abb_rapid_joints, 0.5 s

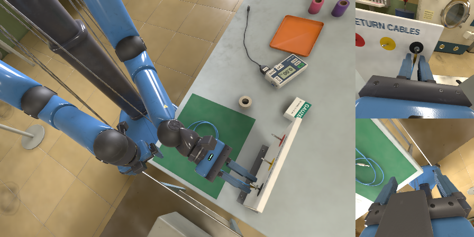R joints -31 28 75 0 -103 31, 530 49 121, 0 0 -100, 0 -100 0, 94. L joints -5 18 76 -60 -34 -118, 744 272 216, 88 42 -22, 43 -90 0, 19. Torso joints 808. Camera 742 203 730, -43 2 -90, 48 85 -21
T_ROB_R: MoveAbsJ [-30.5,28.1,74.8,0.0,-102.9,30.5], vmax, fine, tool0;
T_ROB_R: g_MoveTo 94.0;
T_ROB_L: MoveAbsJ [-4.6,18.3,75.9,-60.2,-34.3,-117.7], vmax, fine, tool0;
T_ROB_L: g_MoveTo 19.4;
Set_torso [808.1];

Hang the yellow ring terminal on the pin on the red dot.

T_ROB_L: MoveAbsJ [-3.9,20.1,72.8,-61.2,-33.0,-116.4], vmax, fine, tool0;
